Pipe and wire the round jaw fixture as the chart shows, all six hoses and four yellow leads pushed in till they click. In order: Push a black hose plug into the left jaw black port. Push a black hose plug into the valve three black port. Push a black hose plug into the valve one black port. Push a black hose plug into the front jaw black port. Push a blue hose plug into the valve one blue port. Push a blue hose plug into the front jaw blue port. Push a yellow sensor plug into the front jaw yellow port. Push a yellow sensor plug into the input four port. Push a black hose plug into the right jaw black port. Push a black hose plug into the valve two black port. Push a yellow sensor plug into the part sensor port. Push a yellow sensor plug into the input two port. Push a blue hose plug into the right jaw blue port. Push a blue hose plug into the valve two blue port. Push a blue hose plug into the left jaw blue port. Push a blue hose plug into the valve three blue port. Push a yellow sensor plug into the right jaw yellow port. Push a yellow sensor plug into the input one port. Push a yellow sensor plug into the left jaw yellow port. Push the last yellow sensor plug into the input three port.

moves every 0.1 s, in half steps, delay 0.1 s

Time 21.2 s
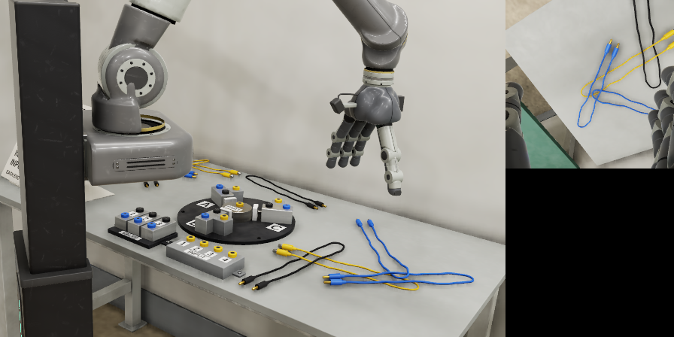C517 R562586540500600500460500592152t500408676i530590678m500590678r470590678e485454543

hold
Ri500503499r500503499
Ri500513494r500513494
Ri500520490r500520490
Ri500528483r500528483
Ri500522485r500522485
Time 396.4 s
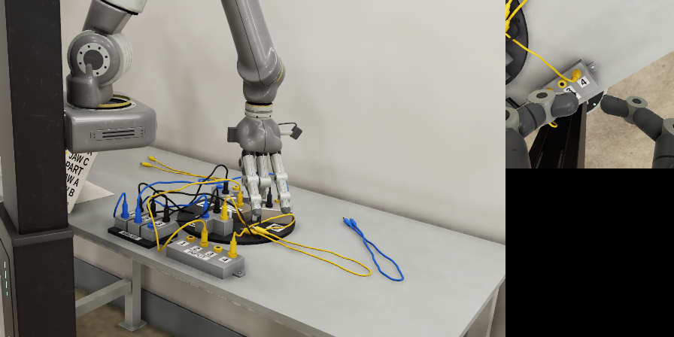C517 R506610560500600500526500404023t500476658i530624657m500522660r470623659e461453574

R500500502500498500500 B502500489
hold
hold
hold
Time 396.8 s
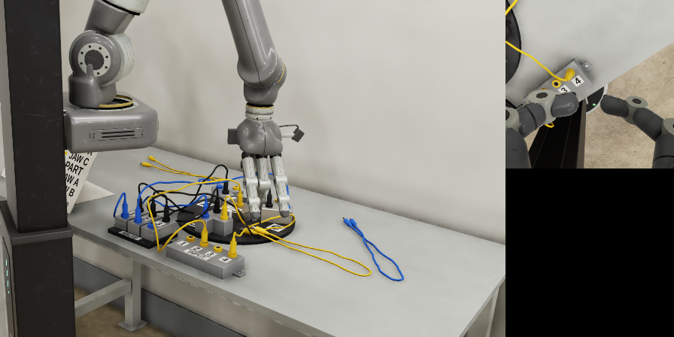C517 R506610558500600500524500403023t500476658i530624657m500522660r470623659e462453573

hold
B500500500 E507502
E530507
E561514
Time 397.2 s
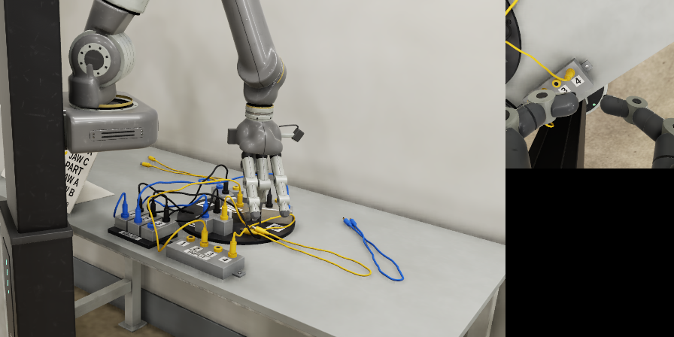C517 R506610558500600500524500403023t500476658i530624657m500522660r470623659e462453573

E588520
E597523
E585520
E555513
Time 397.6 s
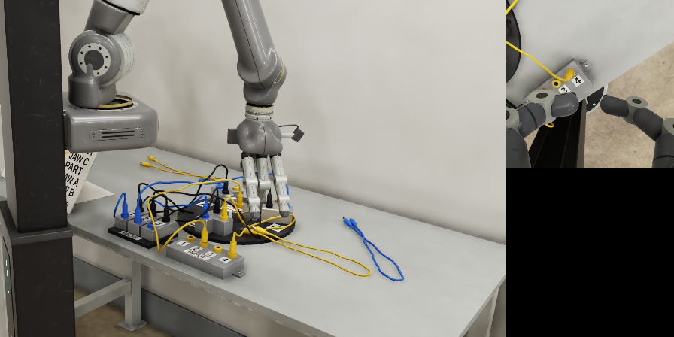C517 R506610558500600500524500403023t500476658i530624657m500522660r470623659e462453573

hold
hold
hold
hold
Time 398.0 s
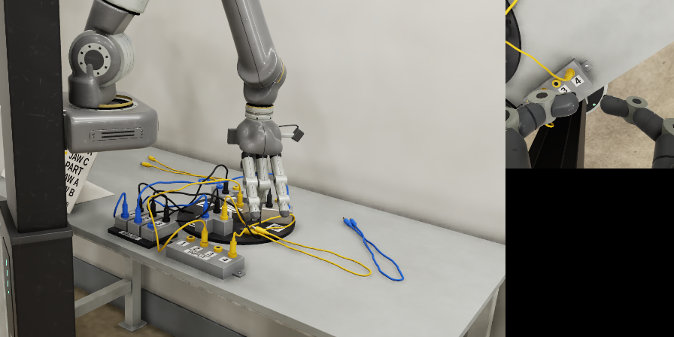C517 R506610558500600500524500403023t500476658i530624657m500522660r470623659e462453573

hold
hold
R521508503496494505500
R547518503491486511500
R576536507489480516500
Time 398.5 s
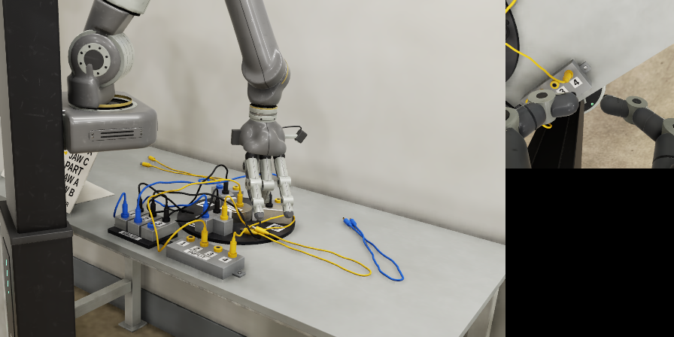C517 R511611558496600497529498404023t500476658i530624657m500522660r470623659e468456575

R594548510488474516500
R603550515492466509500
R609546520500462500500
R611536518504466498500
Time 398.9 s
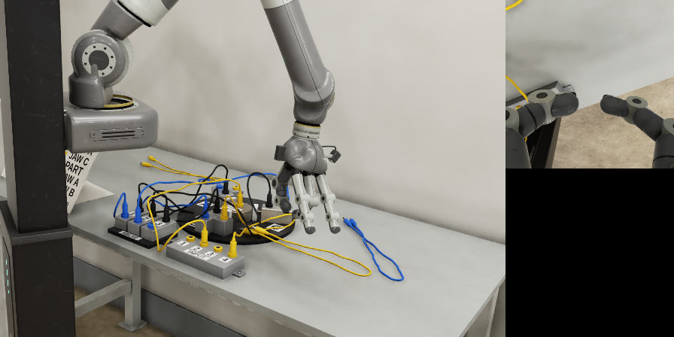C517 R533622561490599490552497414023t500476658i530624657m500522660r470623659e487471580

R615528514504472495500
R619524512501478496500
R619522512497482497500
R616532510495484496500
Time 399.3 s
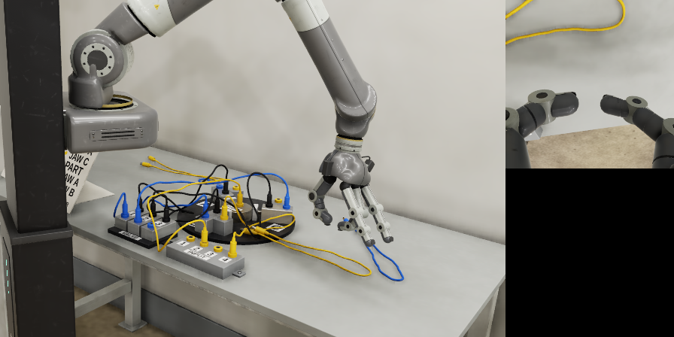C517 R559628564492599489566497425023t500476658i530624657m500522660r470623659e500485580

R607544507495486496500
R573552504497492497500e542576497
R538554501498496499500e528558495
R514534499500498497500
